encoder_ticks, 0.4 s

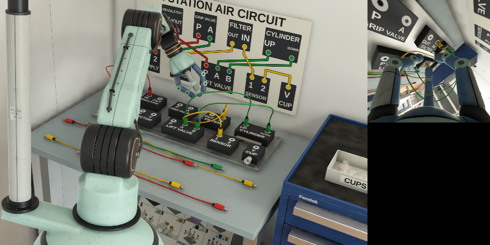R joints -10 46 60 -37 80 113, 602 -39 131, -7 -59 -80, -1 -81 59, 29, tips 0 -22 146, 20 11 147, -20 12 147. Torso joints 261. Base. Camera -994 -445 934, 84 24 -49, 30 -95 6
1936,2571,2730,1629,2957,3334,29,0,-22,146,20,11,147,-20,12,147,261,0,0,2048

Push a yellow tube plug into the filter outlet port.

1942,2434,2909,1921,2842,3105,29,0,-22,146,20,11,146,-20,11,147,261,0,0,2048
